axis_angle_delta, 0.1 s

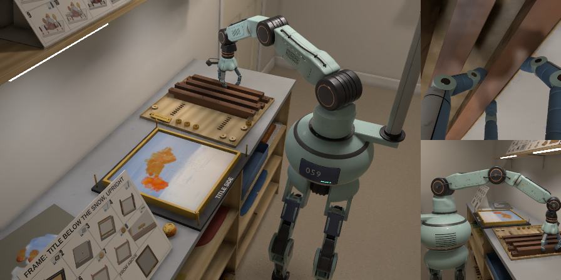R -397 -570 45, 0 0 -100, -100 6 0, 58, tips 0 -15 147, 41 24 147, -41 24 147. Base. Camera 1407 156 1110, -74 -33 -59, -42 91 1

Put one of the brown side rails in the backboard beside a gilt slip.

position: 0.1 0.0 0.7; rotation: 0.40 -0.89 0.20 0.1; gripper: 4.3; thumb: 0.0 1.9 -1.1; index: -0.8 -1.6 -0.2; middle: 0.9 -1.5 -0.2
base: 0.0 0.0 0.0
